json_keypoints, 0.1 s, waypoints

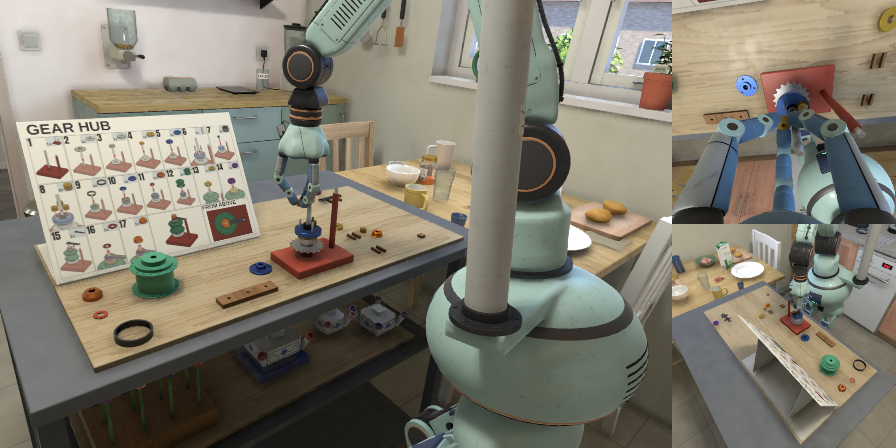R 336 135 155, 0 0 -100, -67 -75 0, 9, tips 0 -13 146, 11 6 146, -11 6 146. Base. Camera -295 715 466, 62 -68 -39, -71 -70 8
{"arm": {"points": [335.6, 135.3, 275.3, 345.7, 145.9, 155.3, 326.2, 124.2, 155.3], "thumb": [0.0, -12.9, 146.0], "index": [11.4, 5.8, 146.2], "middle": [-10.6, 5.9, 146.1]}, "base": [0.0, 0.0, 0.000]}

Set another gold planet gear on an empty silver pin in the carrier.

{"arm": {"points": [334.7, 135.1, 262.4, 341.8, 142.8, 142.4, 328.7, 127.7, 142.3], "thumb": [0.0, -4.8, 141.5], "index": [0.9, -1.4, 140.1], "middle": [-0.7, 0.7, 140.9]}, "base": [0.1, 0.3, 0.000]}
